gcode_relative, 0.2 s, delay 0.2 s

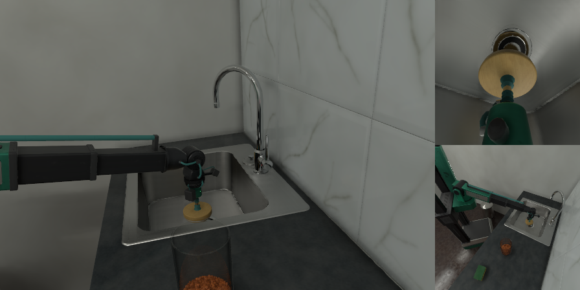R 753 -370 69, 0 0 -100, -2 -100 0, 0. Camera 20 -948 661, 78 51 -36, 53 -85 -6

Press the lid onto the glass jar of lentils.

G91 G1 X-7.9 Y-6.9 Z46.6 A0.0 B0.0 C-1.3 S0.0
